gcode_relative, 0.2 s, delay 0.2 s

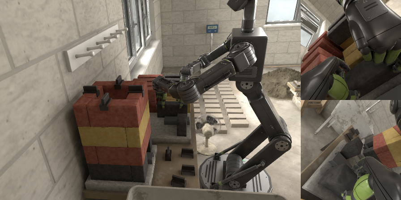R 382 76 131, 28 7 -96, -16 99 2, 32, tips 16 14 124, 16 78 126, 7 45 63, -10 43 56, -22 42 51. L 489 94 133, 3 1 -100, -16 99 0, 32, tips 16 -15 125, 15 -79 125, 7 -45 63, -10 -43 56, -22 -42 51. Base. Camera 119 1354 813, 31 -84 -44, -95 -31 -7

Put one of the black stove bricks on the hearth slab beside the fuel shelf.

T1 G91 G1 X0.3 Y0.4 Z5.0 A0.0 B0.0 C0.0 S17.2
T2 G91 G1 X-0.9 Y-0.3 Z4.0 A0.0 B0.0 C0.0 S16.6
